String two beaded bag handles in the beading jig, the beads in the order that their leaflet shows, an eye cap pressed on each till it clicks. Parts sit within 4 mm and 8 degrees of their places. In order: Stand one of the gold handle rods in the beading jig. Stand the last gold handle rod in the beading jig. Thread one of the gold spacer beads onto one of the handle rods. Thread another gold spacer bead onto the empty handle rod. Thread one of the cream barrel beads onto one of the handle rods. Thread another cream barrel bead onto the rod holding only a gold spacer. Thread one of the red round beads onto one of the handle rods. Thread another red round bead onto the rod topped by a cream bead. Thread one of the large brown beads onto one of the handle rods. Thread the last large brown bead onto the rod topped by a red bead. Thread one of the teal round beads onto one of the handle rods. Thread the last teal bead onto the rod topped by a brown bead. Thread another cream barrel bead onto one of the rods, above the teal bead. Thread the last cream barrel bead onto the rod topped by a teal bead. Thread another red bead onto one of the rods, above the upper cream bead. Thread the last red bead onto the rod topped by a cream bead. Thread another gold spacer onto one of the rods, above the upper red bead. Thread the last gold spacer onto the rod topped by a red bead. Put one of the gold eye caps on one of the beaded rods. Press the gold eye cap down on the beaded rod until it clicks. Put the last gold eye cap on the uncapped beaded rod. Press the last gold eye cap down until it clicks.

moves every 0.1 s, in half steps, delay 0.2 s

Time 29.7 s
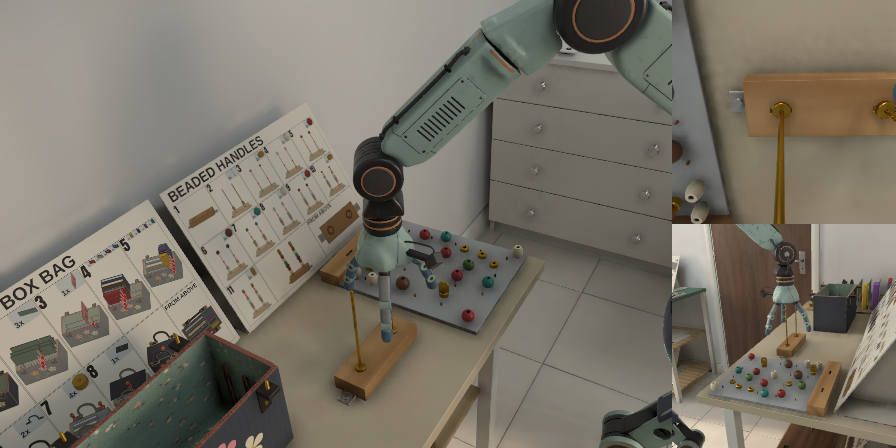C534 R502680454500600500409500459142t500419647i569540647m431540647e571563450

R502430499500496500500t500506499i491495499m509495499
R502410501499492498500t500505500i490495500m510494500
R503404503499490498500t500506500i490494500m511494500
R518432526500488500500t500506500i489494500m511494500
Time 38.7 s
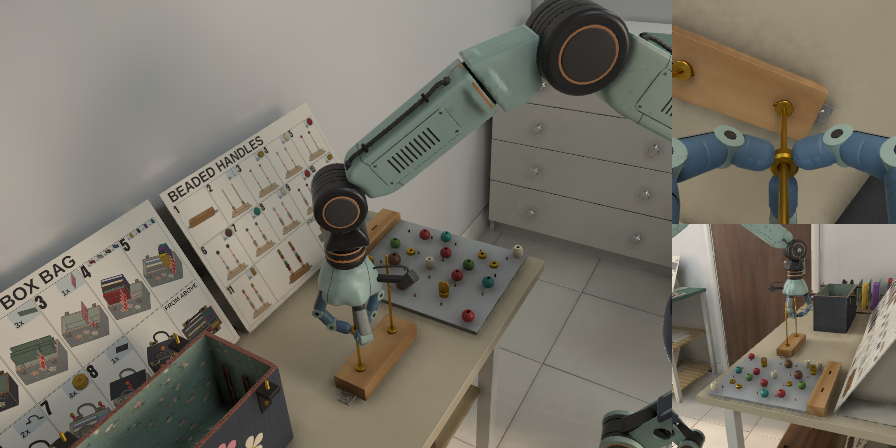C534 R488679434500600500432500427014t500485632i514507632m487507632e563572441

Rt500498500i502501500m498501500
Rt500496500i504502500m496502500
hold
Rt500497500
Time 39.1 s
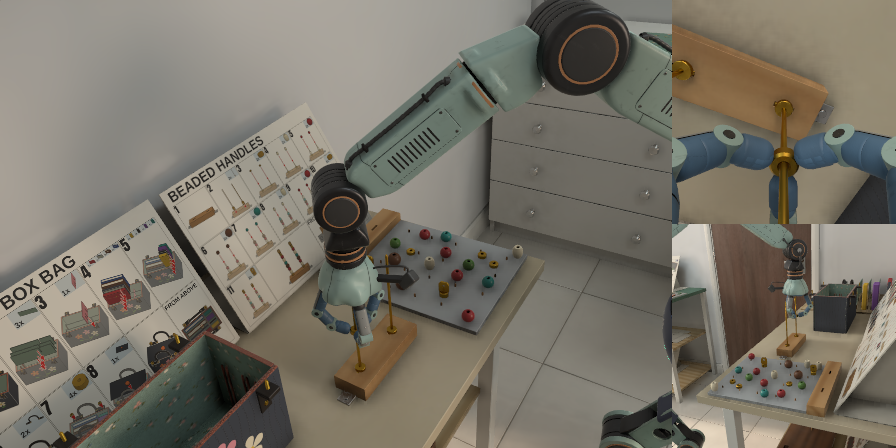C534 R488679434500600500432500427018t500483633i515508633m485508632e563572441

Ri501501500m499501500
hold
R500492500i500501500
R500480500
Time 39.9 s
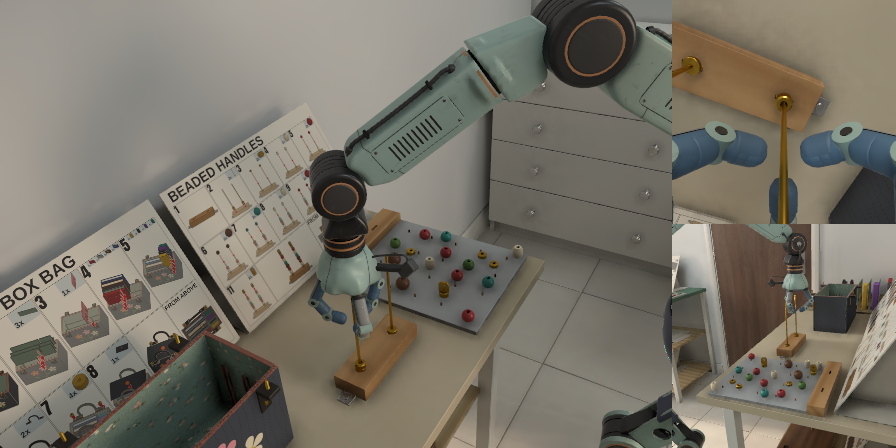C534 R488669434500600500432500427024t500480633i517510633m482510632e567568441

R518410520499512498500
R542442549500512500500
R563472570500512500500
R571494578499512498500
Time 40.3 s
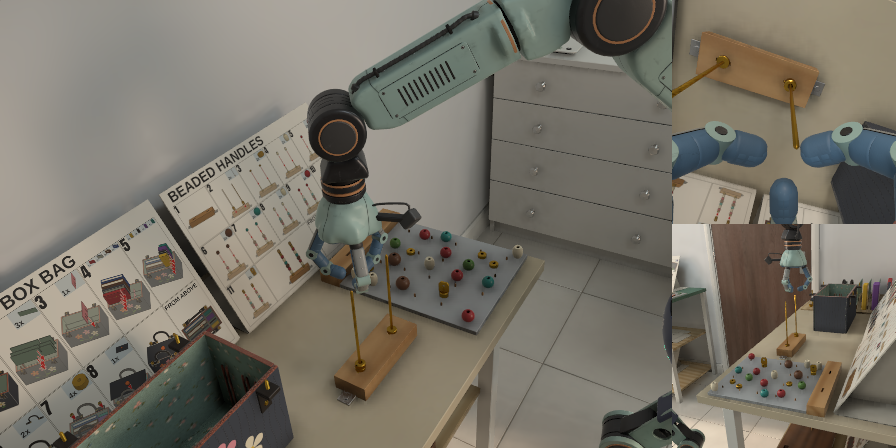C534 R494650441499600500425499433025t500480633i517510633m482510632e575559444

R572512582501512498500
R570524580502512499500
R569534579500514500500
R568544575499514498500
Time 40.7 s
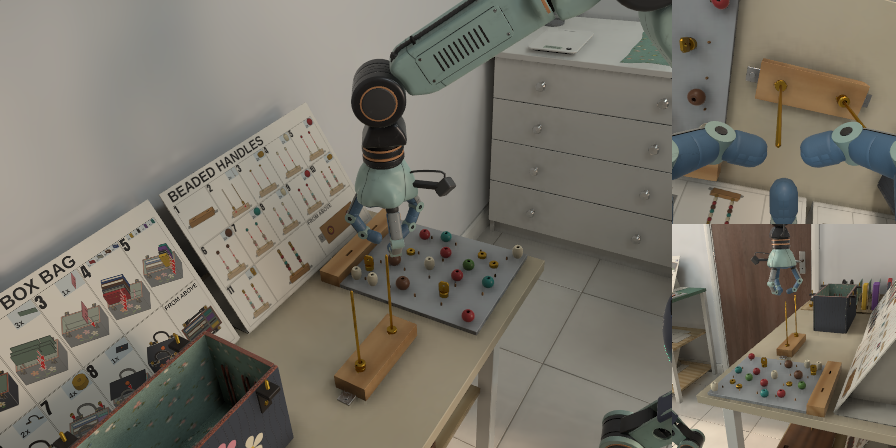C534 R510653460499600500419499441025t500480633i517510633m482510632e586550451

R565552571501512498500
R563556572502512499500
R563556572502512499500
R563554570500512500500
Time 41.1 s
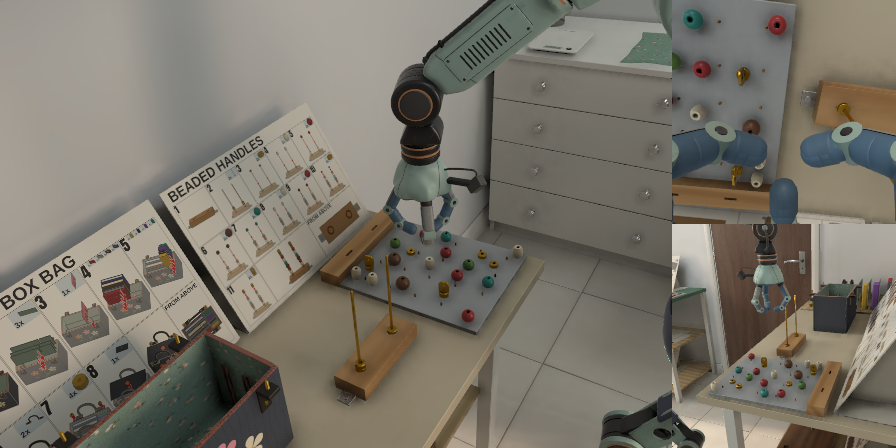C534 R522663474500600499415499448025t500480633i517510633m482510632e590548457

R560556569500512500500
R563558570502512499500
R563556570502512499500
R563556570502514499500
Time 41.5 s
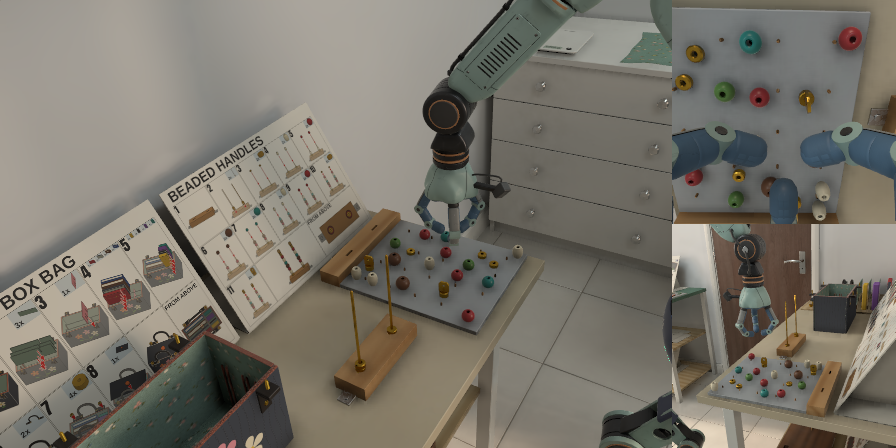C534 R536676490500600499410499456025t500480633i517510633m482510632e591550464

R558558567502512499500
R551558559500508500500
R536550542500506500500
R518540522
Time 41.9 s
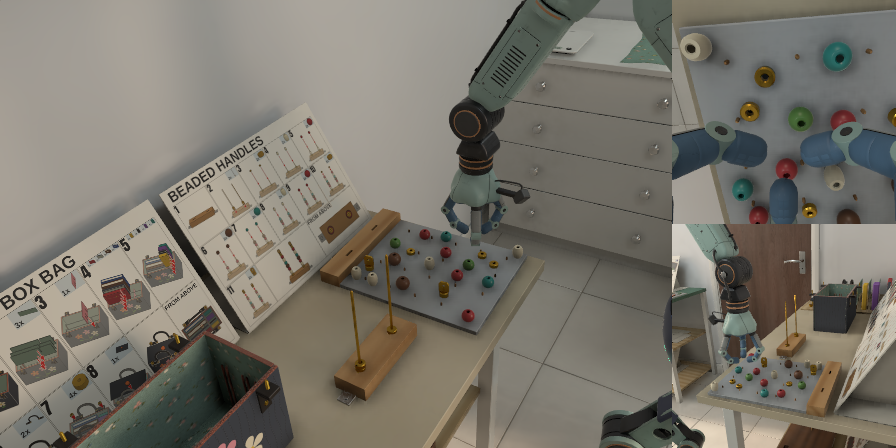C534 R550690506500600499407499464025t500480633i517510633m482510632e589555474

R506526507
hold
hold
hold
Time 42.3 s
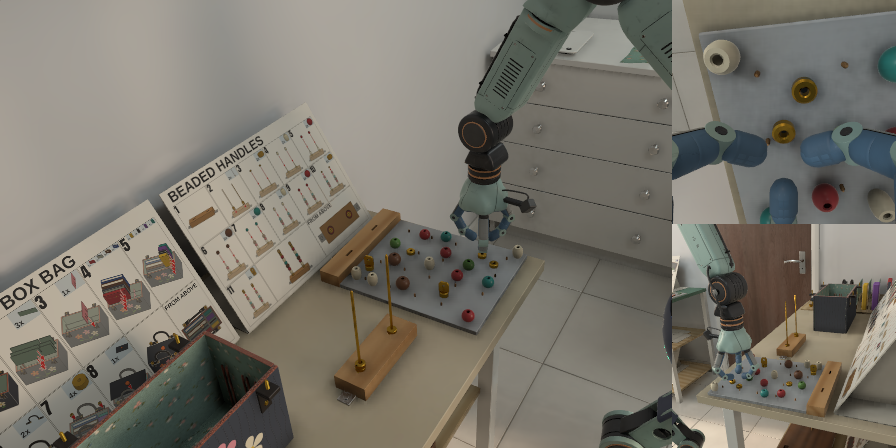C534 R551695508500600500406499465025t500480633i517510633m482510632e587558478

R499510498
R499522498
R500532500
R499536502
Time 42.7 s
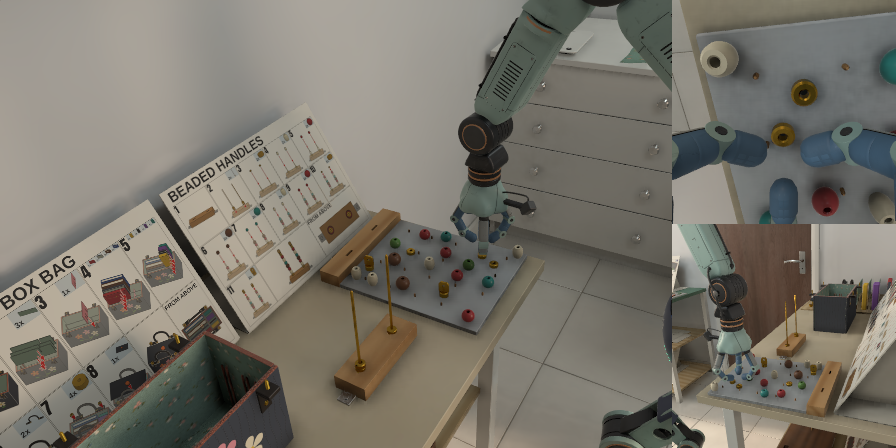C534 R551697507500600500406500465025t500480633i517510633m482510632e586559479

R500532500
R500522500
hold
R500502500
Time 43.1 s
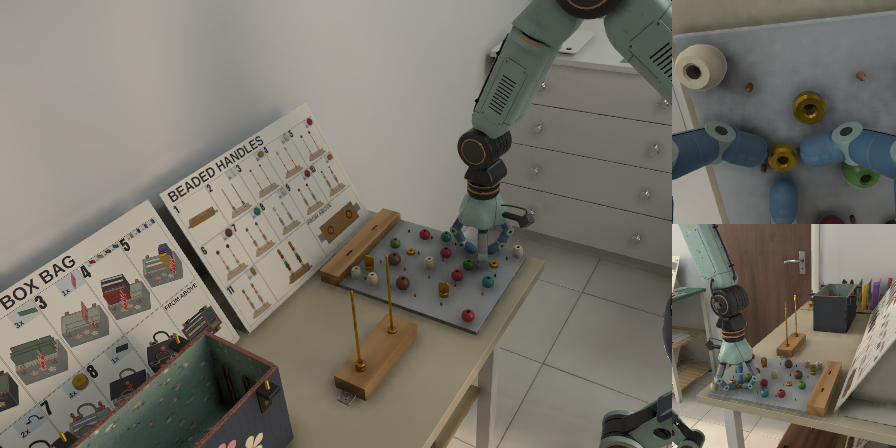C534 R551704508500600500406500465025t500480632i517510632m482510632e583564481

hold
hold
Rt500505500i496498500m504498500
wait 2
Rt500504500i496498500m504498500
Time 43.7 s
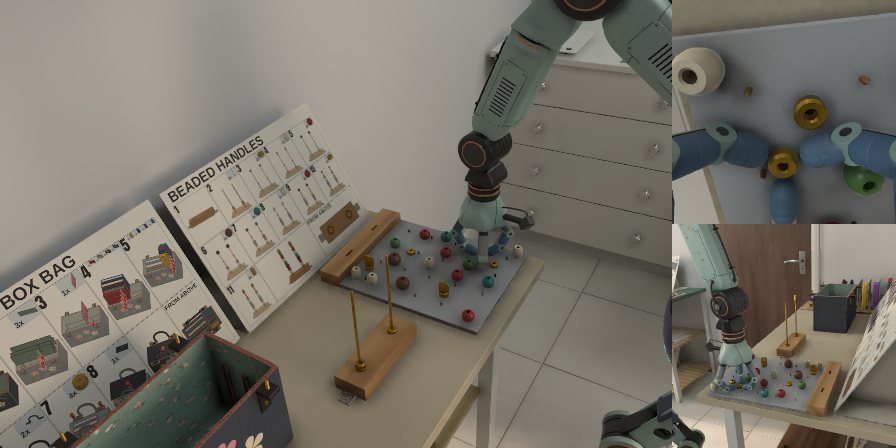C534 R551704508500600500406500465019t500483632i515509632m484509632e583564481

Ri496498500
Rt500499500i500499500m500500501
Rt500500499i497498498m502499498
Rt500501498i497498497m503498497
R500500500t500503499i496498498m504498498
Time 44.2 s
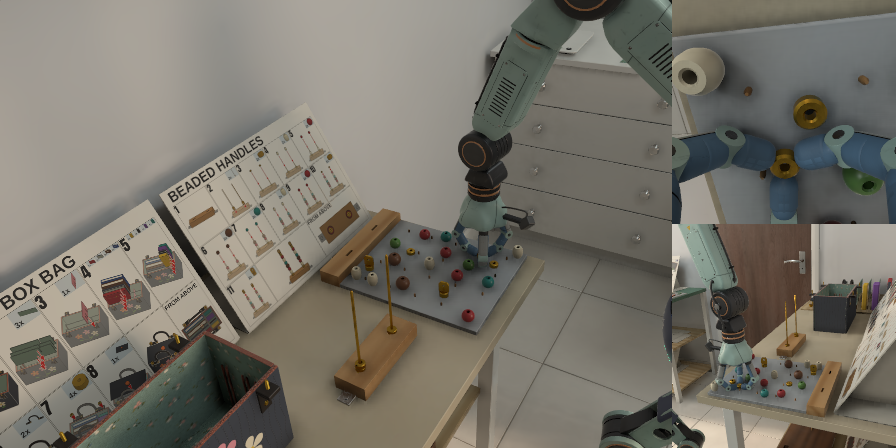C534 R551704508500600500406499465016t500484632i514508633m486508632e583564481

Rm503498499
hold
hold
R500488500
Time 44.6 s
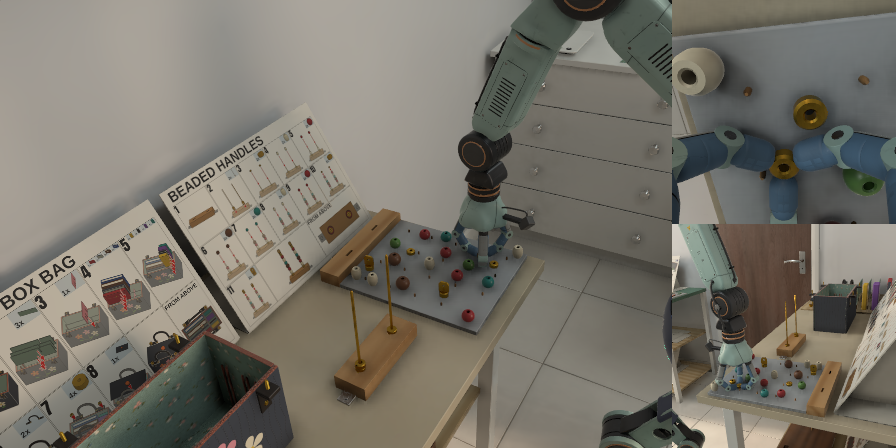C534 R551704508500600500406500465014t500485632i513508632m486508632e583564481

R500472500
R498448499
R492430492499500498500
R476428471
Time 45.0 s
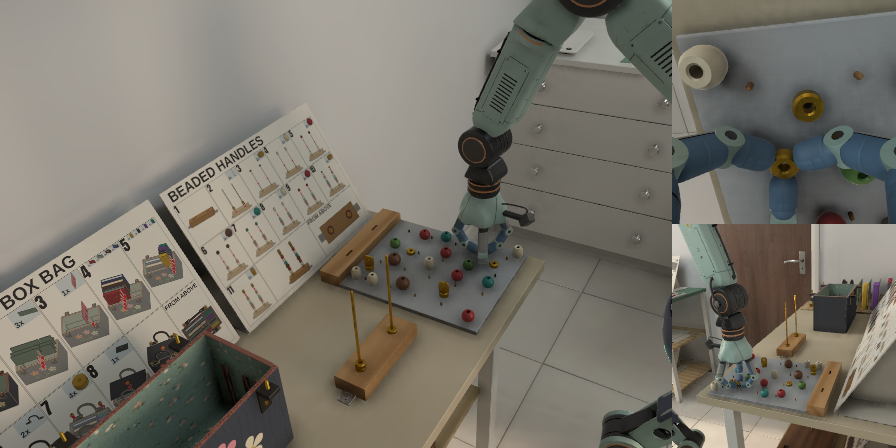C534 R551697508499600500406499465014t500485632i513508632m486507632e586559479

R456434452
R442442439
R436450434500500500500
R434454433
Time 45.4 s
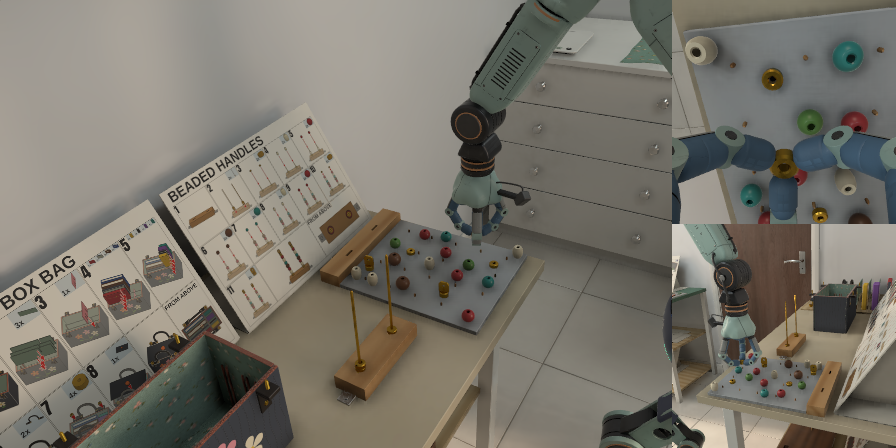C534 R544684500500600500406500465014t500485632i513508632m486507632e590552469

R436456434
R438454434
R436454434500500500500
R434454433
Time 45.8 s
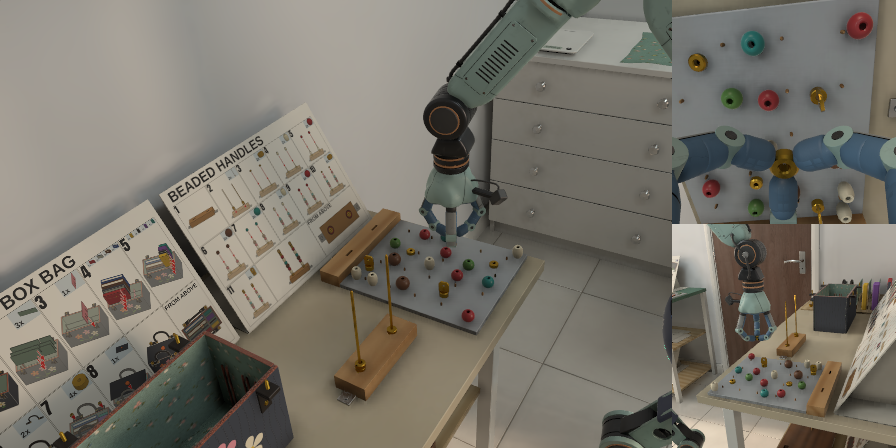C534 R530673485500600500406500465014t500485632i513508632m486507632e589550461

R434454433
R436454434
R436454434
R442458439
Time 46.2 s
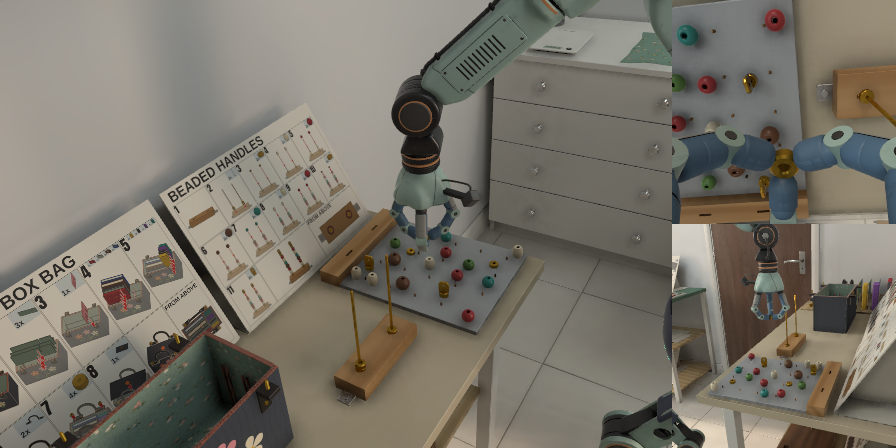C534 R514662468500600501406501465014t500485632i513508632m486507632e586551454

R448464448
R463474463
R479484477
R491492490
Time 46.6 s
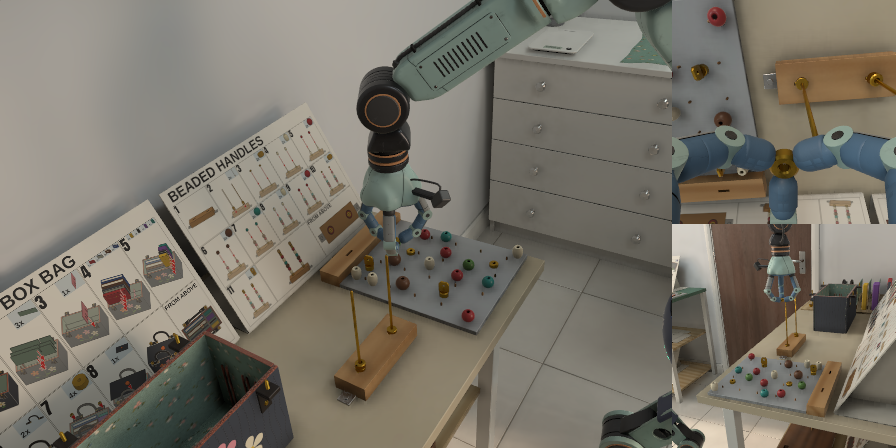C534 R504654457500600500406501465014t500485632i513508632m486507632e582553450

hold
hold
hold
R502512499t500502498i498497498m504499498
R502526499
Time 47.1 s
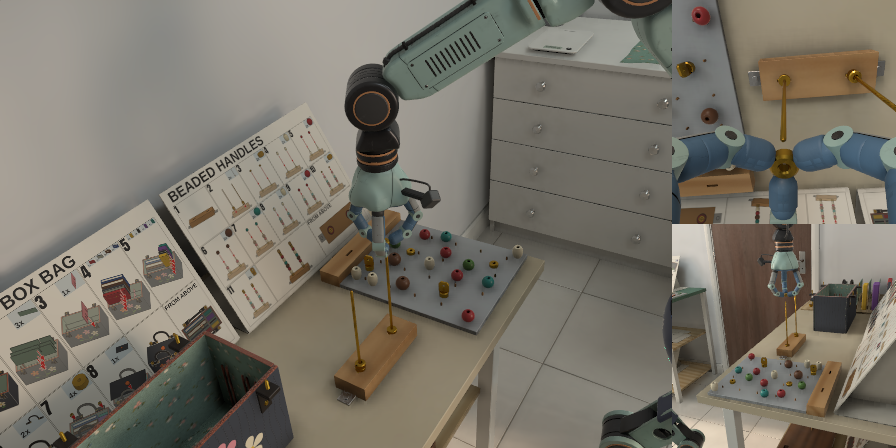C534 R502653455500600500406500465014t500485632i513508632m486507632e581554450

R502532499
R500534500
R500544500
R500558500
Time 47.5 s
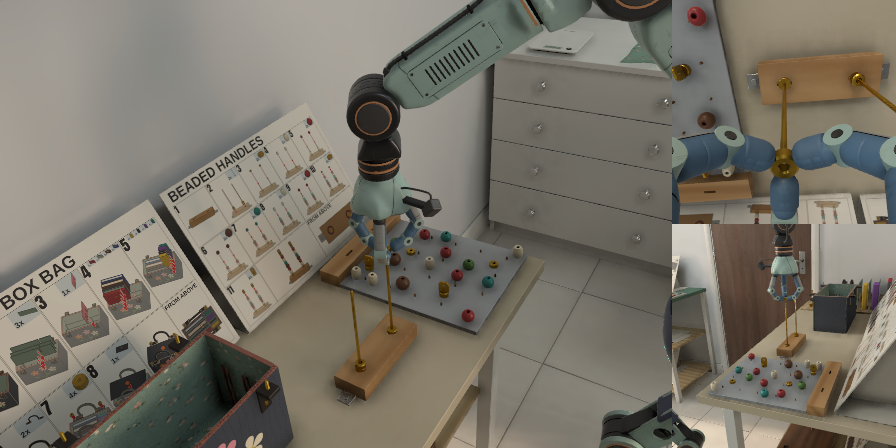C534 R502658455500600500406500465014t500485632i514507632m487508632e579556450

R500568500
R500570500
R500558500t500502499i496499498m502497498
R500538500
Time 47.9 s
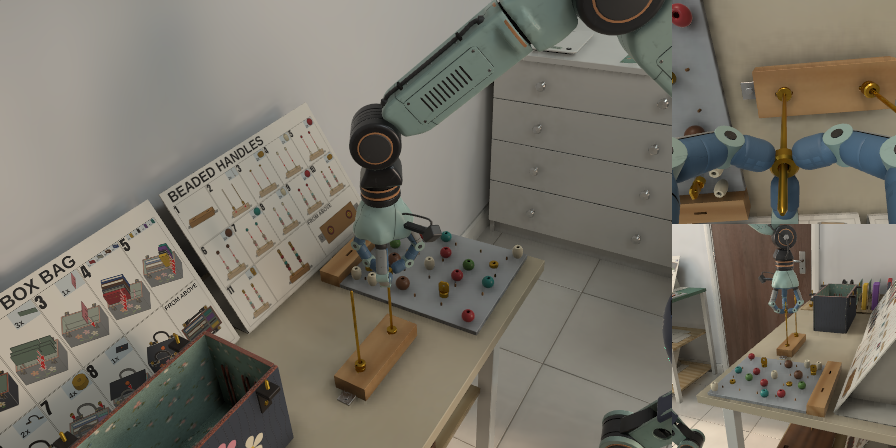C534 R502672455500600500406500465014t500485632i514507632m487508632e574561450

R500520500
hold
hold
hold
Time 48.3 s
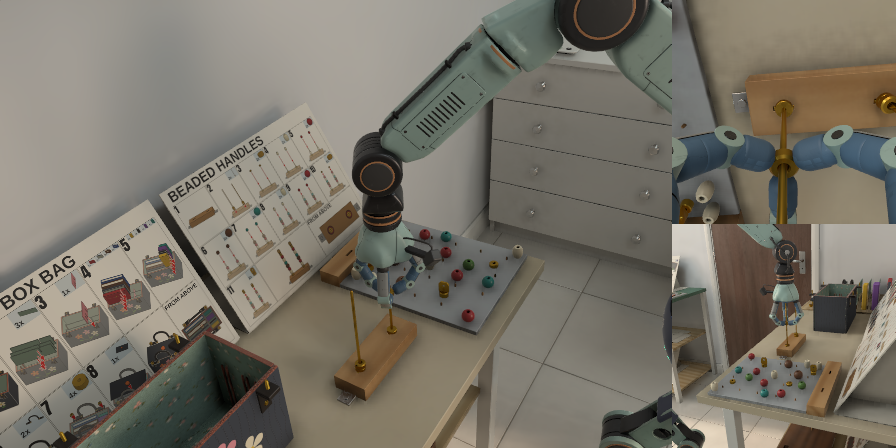C534 R502679455500600500406500465014t500485632i513507632m486507632e572563451

Rt500501499i499499499m502499499
Rt500500499i500499500m501500500
Rt500498500i502501500m498501500
Rt500496500i504502500m496502500
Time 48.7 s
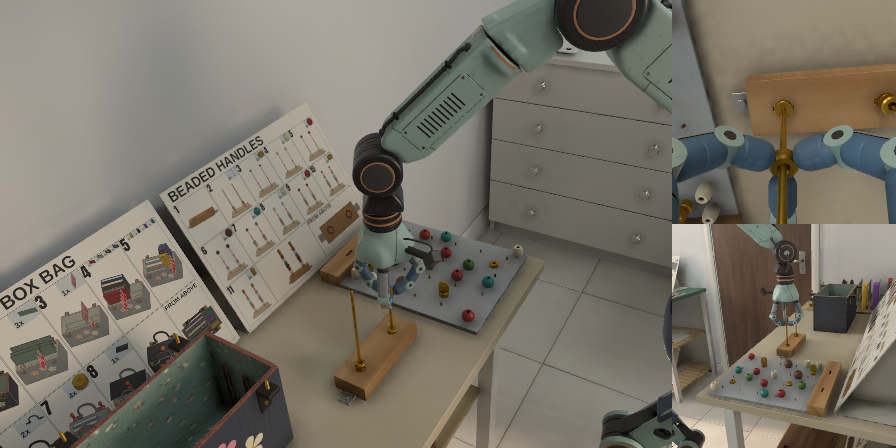C534 R502679455500600500406500465015t500485632i514507632m486507632e572563451

Rt500493501i506504500m494503500
hold
Rt500497500i503502500m497502500
hold
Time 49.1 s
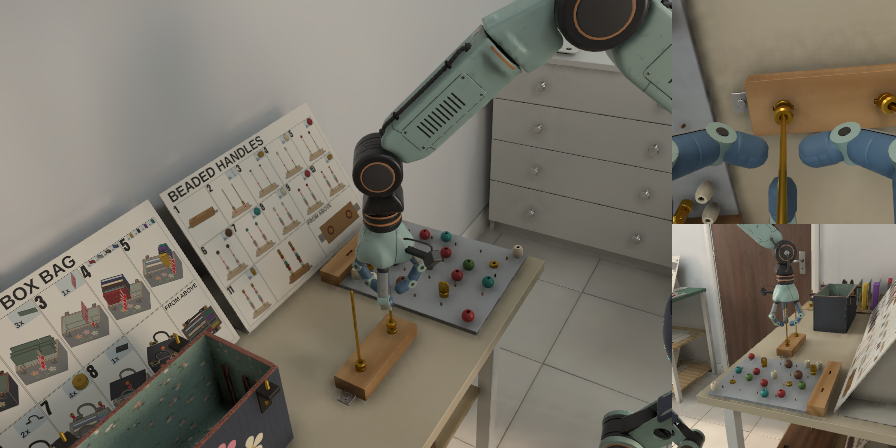C534 R502679455500600500406500465028t500478633i519511633m481510632e572563451

R500494500m500501500
R500482500
R500460500
R502436499
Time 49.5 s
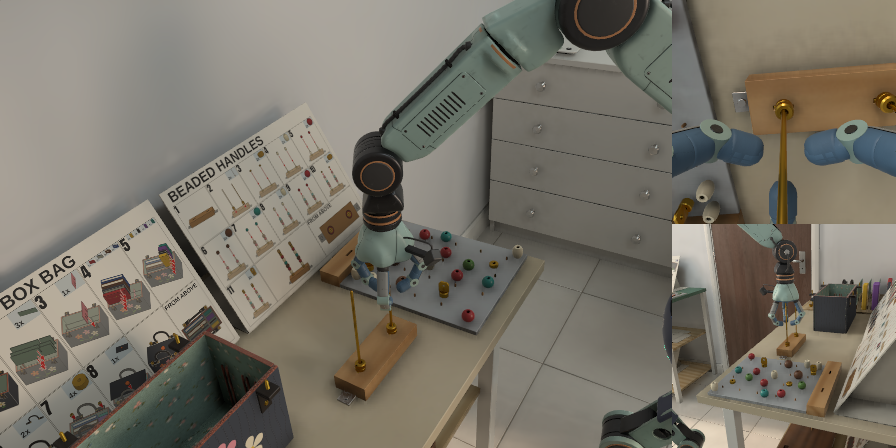C534 R502676455500600500406500465029t500477632i520511632m481511632e572562451

R502414501
R505402505
R526430518
R554480539
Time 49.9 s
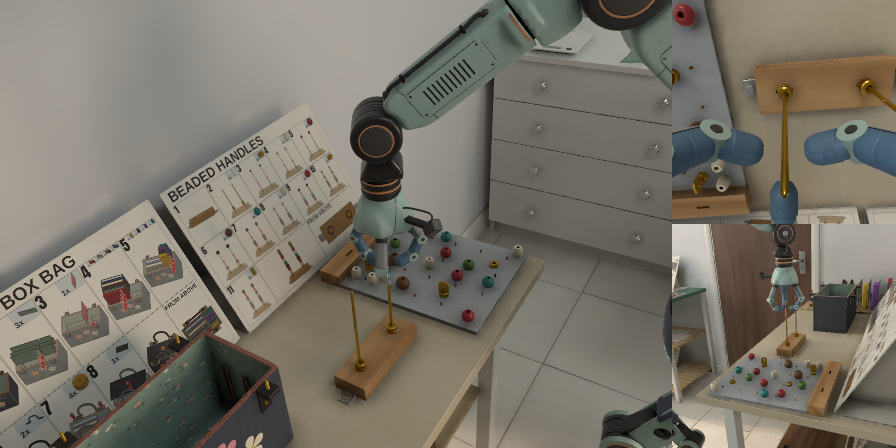C534 R503657455499600500406500465029t500478632i520511632m481511632e580555450

R571518555
R576536558
R578542557
R575542556
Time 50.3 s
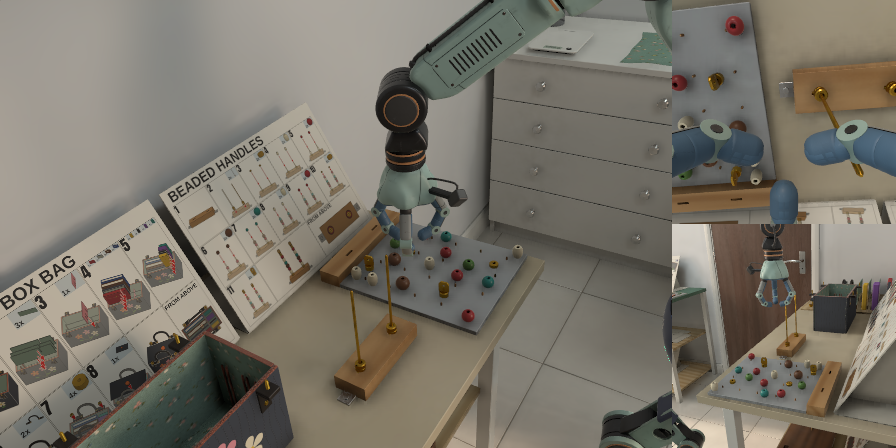C534 R519662467500600500406500465029t500478632i520511632m481511632e589549454

R575542556
R575544556
R576544558
R574542557
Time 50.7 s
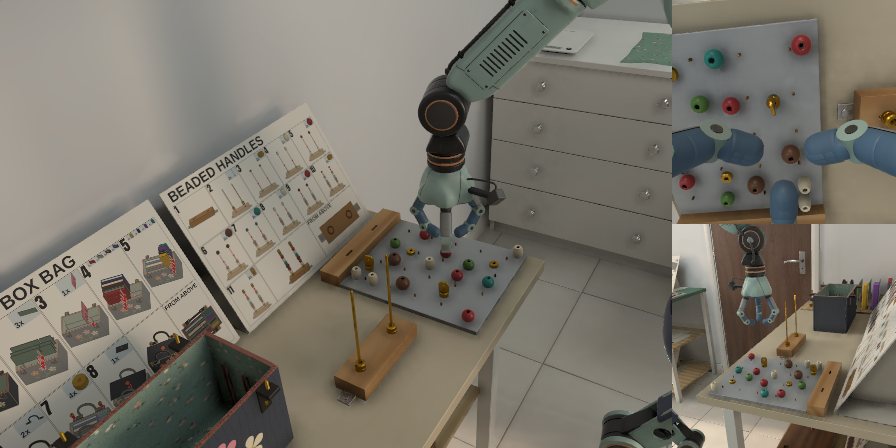C534 R536671480500600500406500465029t500478632i520511632m481511632e594547459

R574542557
R575542556
R575542556
R576542558
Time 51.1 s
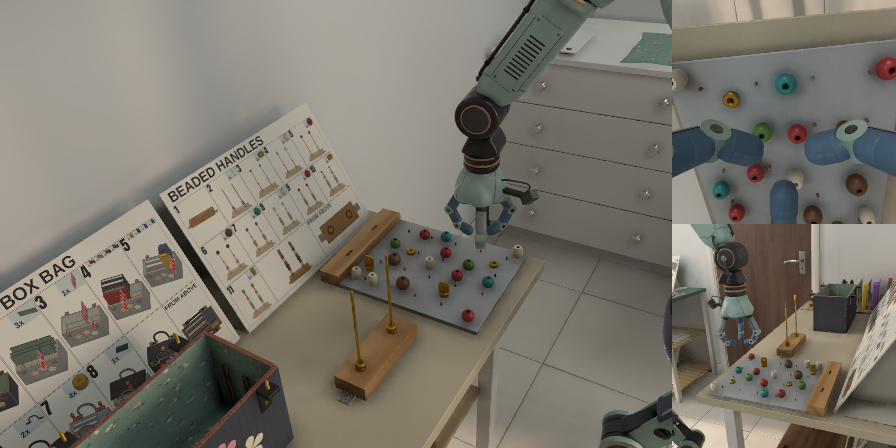C534 R550680492500600500406500465029t500478632i520511632m481511632e596547465

R569544554
R560546546
R541544530
R519534516
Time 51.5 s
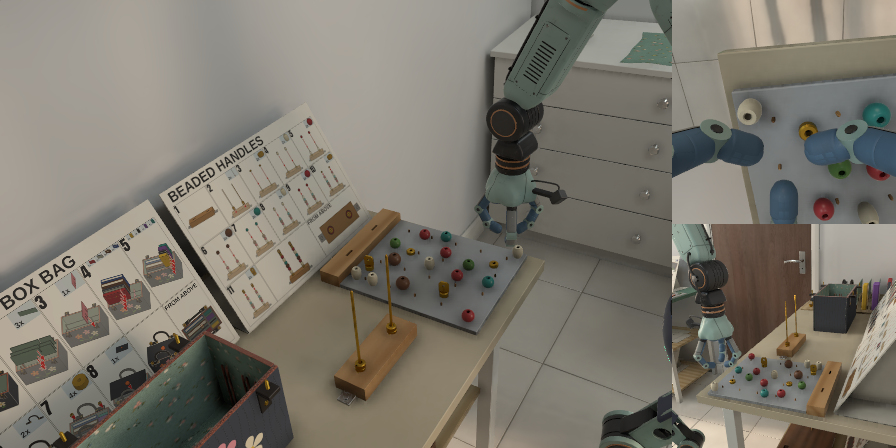C534 R565690504500600500406500465029t500478632i520511632m481511632e596550474

R507522504
R502510499
R500502500500500500500
hold
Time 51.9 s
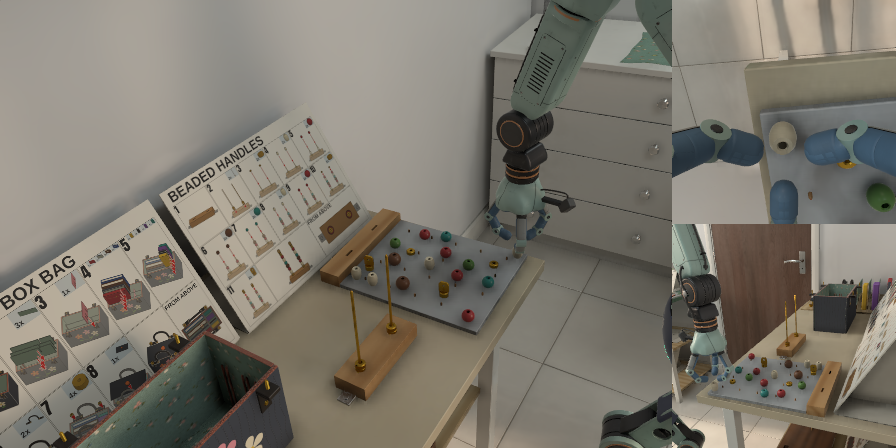C534 R568695506500600500406500465029t500478632i520511632m481511632e594553478

hold
R498514501
R501526502
R501530502
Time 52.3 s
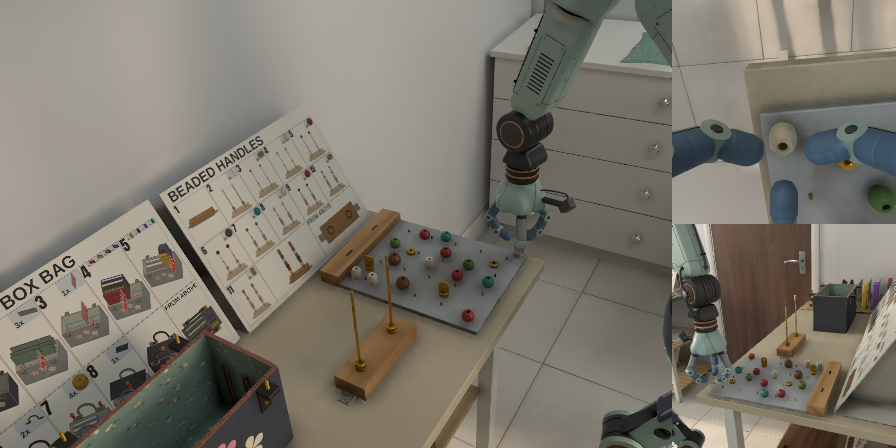C534 R568697506500600500406500465029t500478632i520511632m481511632e593554479

R501526502
R500516500
hold
hold
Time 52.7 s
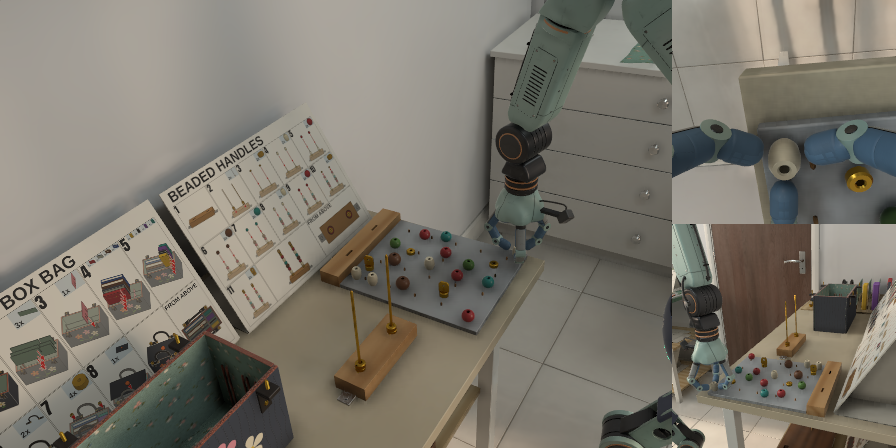C534 R568701506500600500406500465029t500478632i520511632m481511632e590558481

Rt500505500i496498500m504498500
hold
Ri496498500m504498500
Rt500503500i496498500m504498500
Rt500503500i496498500m504498500
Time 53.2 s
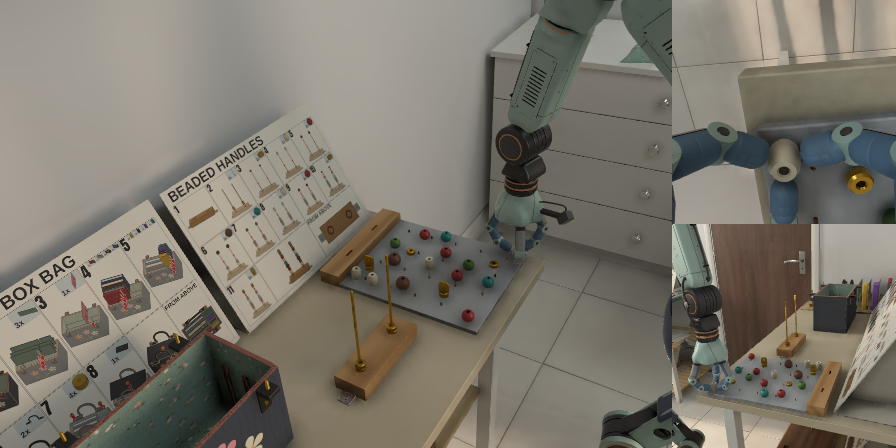C534 R568701506500600500406500465021t500482632i516509633m484509632e590558481

Rt500503500i496498500m504497500
Rt500499500i499500500m500499500
Rt500501499i497498498m502498498
Rt500502498i496497497m503498497
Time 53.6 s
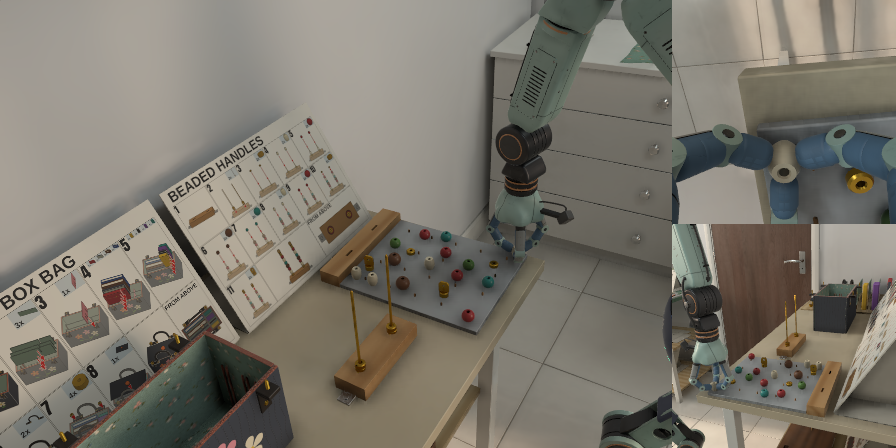C534 R568701506500600500406500465016t500483633i514508633m486508633e590558481

Rt500503498m504498497
R500498500t500502499i497498498m503499499
R500486500
R499470498
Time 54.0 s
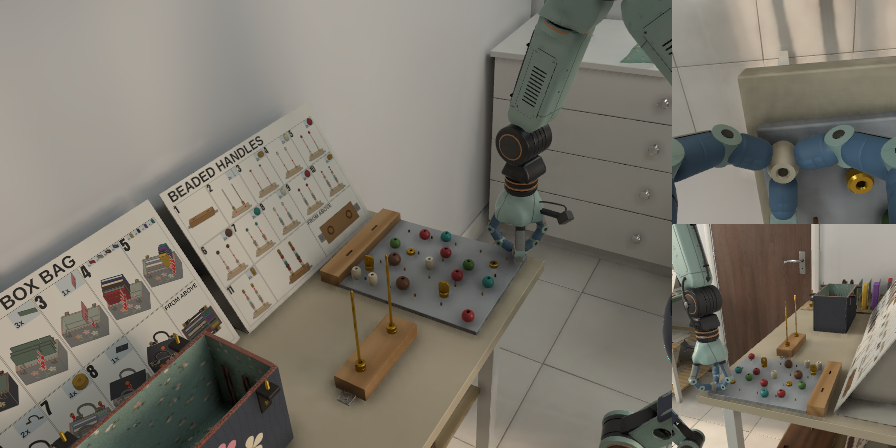C534 R568701506500600500406500465016t500483632i514508633m487507632e590558481

R491446490
R478428479
R456432460
R435444445m503499498
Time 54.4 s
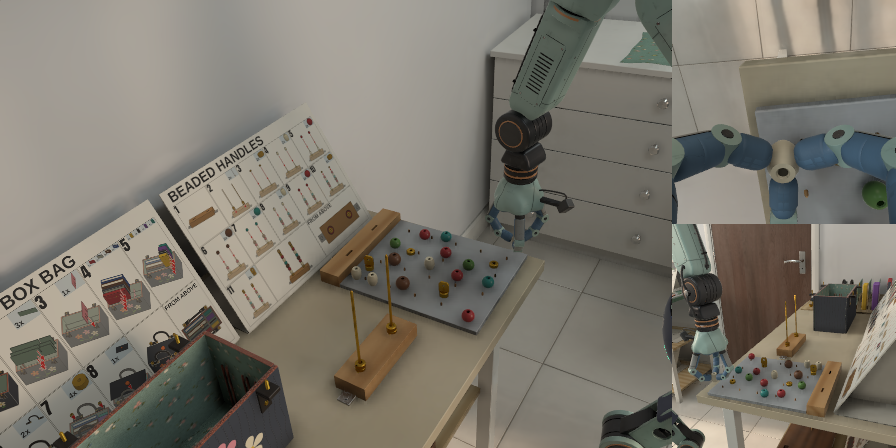C534 R566690504500600500406500465016t500483632i514508633m487507633e596551474

R425454438t500503499
R424456434m504498498
R424456434500498500500i496497498
R424456434
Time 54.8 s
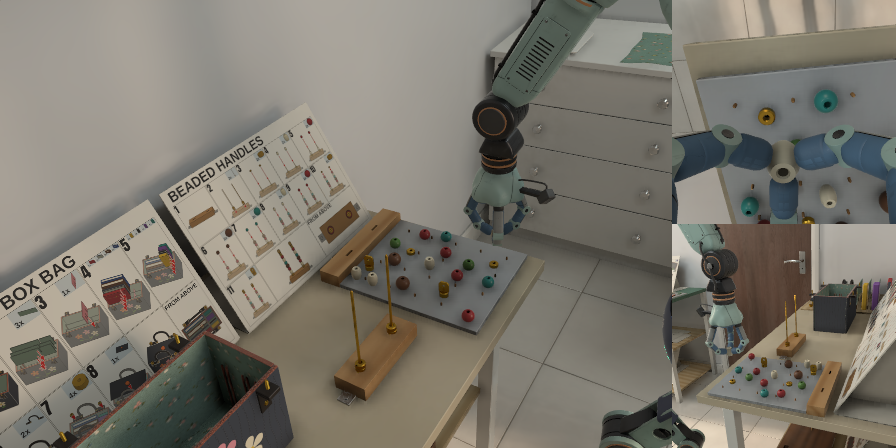C534 R548677489500600501406501465015t500484632i514508633m487508632e597546464

R423458432
R424458434498498501500
R424458436
R422456434
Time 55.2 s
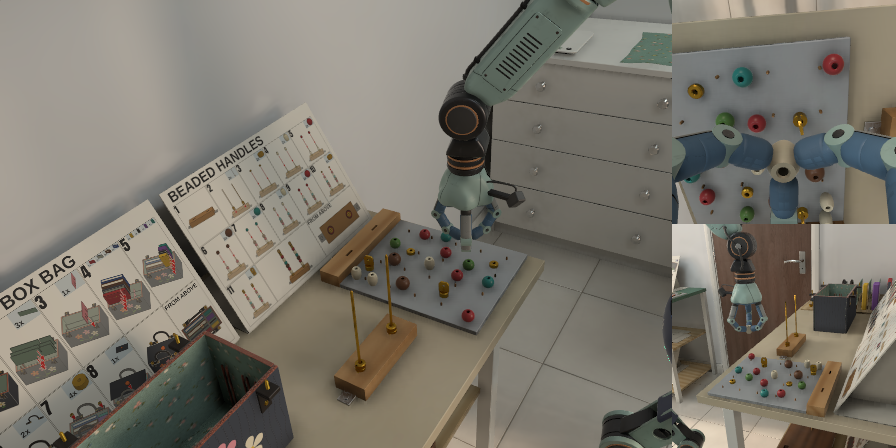C534 R534669475501600501407501464015t500484633i514508633m487507632e594546457

R422456434
R422456434
R424458434498498501500
R424460434
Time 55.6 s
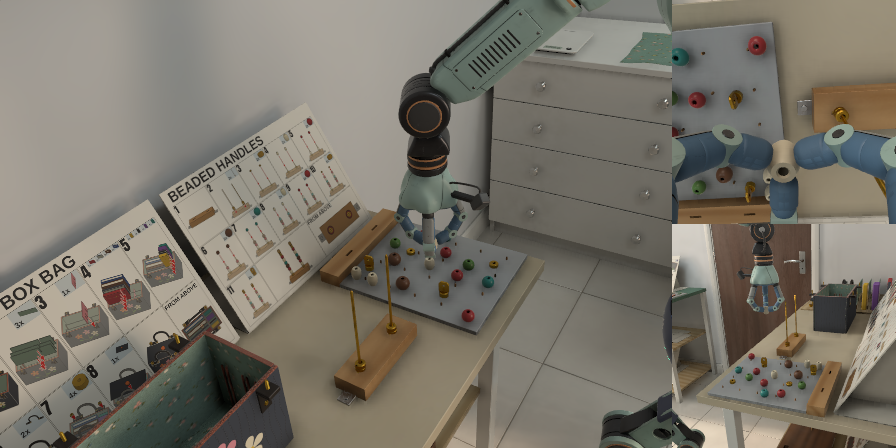C534 R517659460501600501407501464015t500484633i514508633m487507632e589548451

R421466432
R419472431
R424486436
R430494440
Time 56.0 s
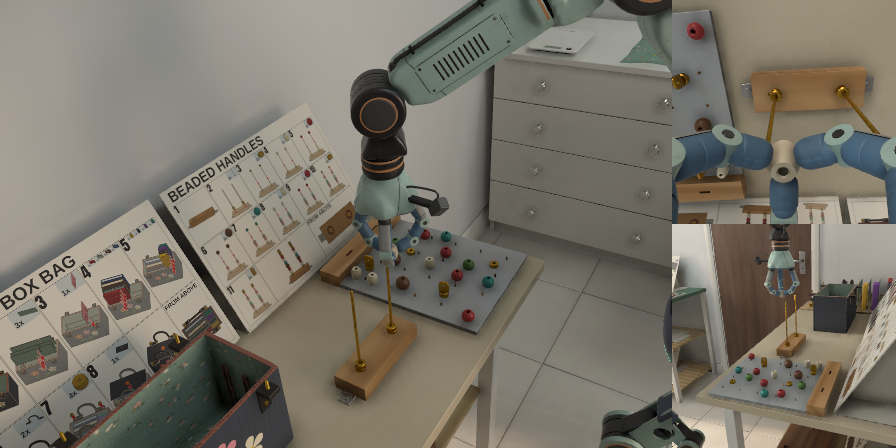C534 R497651443501600500407501463015t500484633i514508633m487507632e580555446

R449498456
R470500473
R487500489501498502500
hold
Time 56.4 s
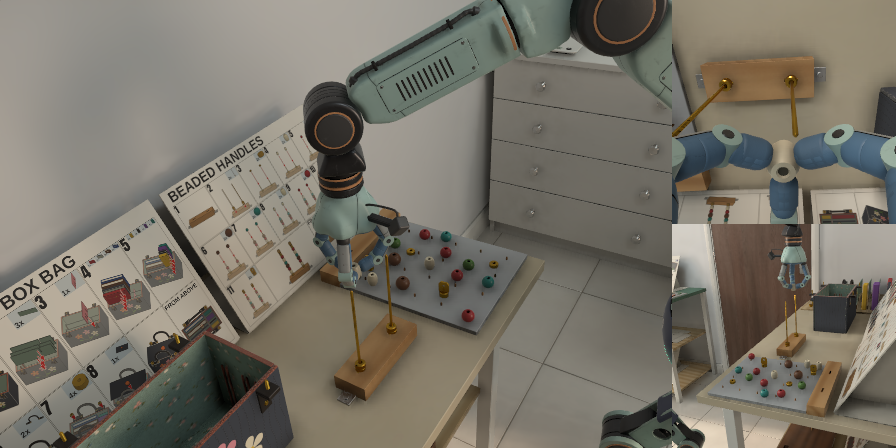C534 R488650434501600500407501463015t500484633i514508633m487507632e571563441

R500500500
hold
R500502500
R500514500
R500526500
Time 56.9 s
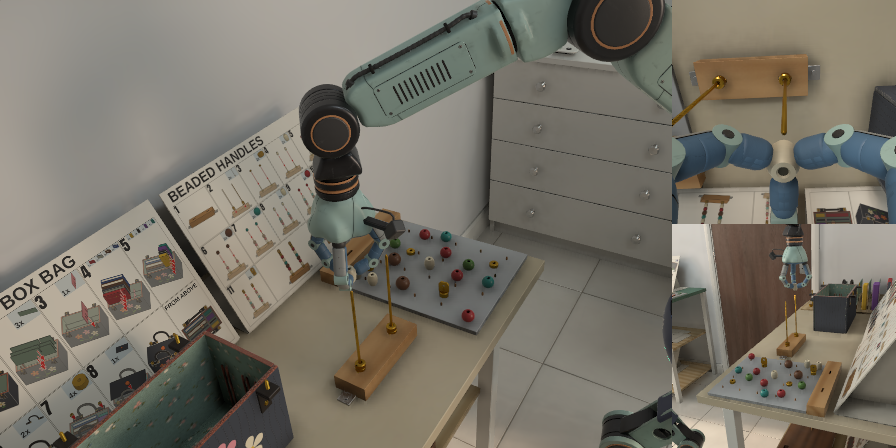C534 R488651434500600500407500462015t500484633i514508633m487507632e571563441

R498532501
R498536501
R500548500
R500564500
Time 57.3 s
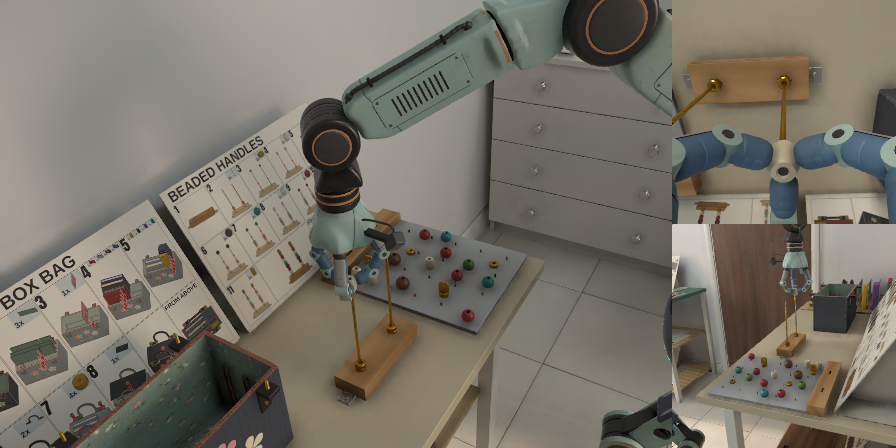C534 R488659434500600500407500462015t500484633i514508633m487507632e569565441

R500576500
R500578500
R500564500
R500544500
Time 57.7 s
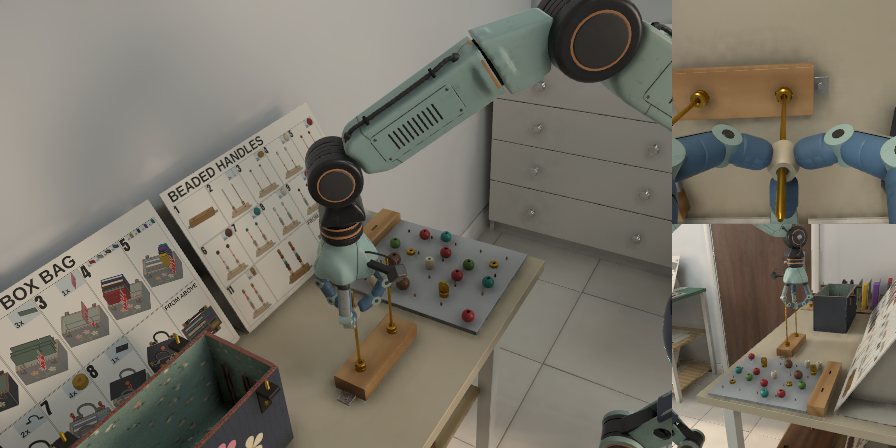C534 R488675434501600500407501462015t500484633i514508633m487507632e565571441

R501524502
hold
Ri496497497m502498498
hold
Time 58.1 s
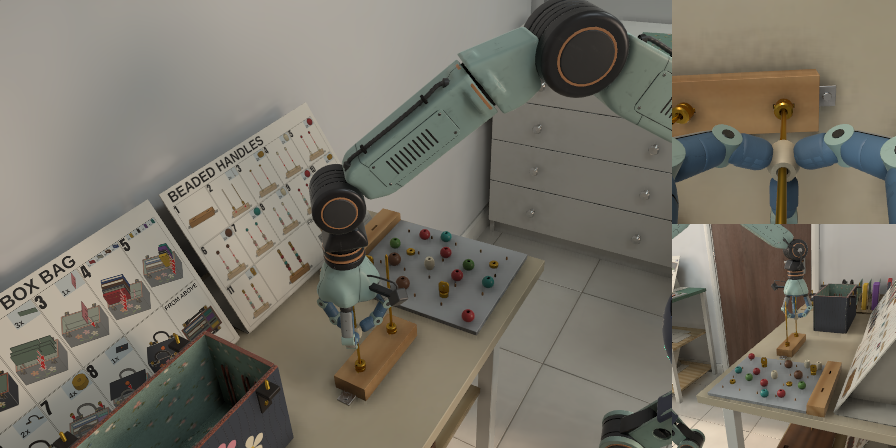C534 R488679434500600500407500462015t500484633i514508633m487507632e563573441

Rt500502499i497498498m502498499
Rt500501500i499499500m501500500
Rt500499500i501501500m499501500
Rt500497500i503502500m498502500
